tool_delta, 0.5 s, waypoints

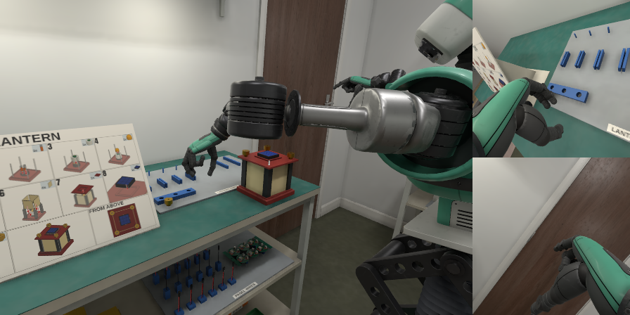R 481 87 1232, -40 76 51, -47 -65 60, 72, tips 16 -12 123, 15 106 123, 6 44 74, -10 40 66, -21 39 59. L -99 305 798, 1 100 0, 100 -1 1, 37, tips 15 -21 124, 24 -73 125, 6 -73 125, -10 -40 66, -21 -39 59. Base. Camera 416, 1 30 95, 100 -4 0

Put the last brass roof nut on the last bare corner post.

R500500500500500500499t500500500m500500500l500500500 L478431531501500433501t500500500i500500500m500500500l500500500 B500500500
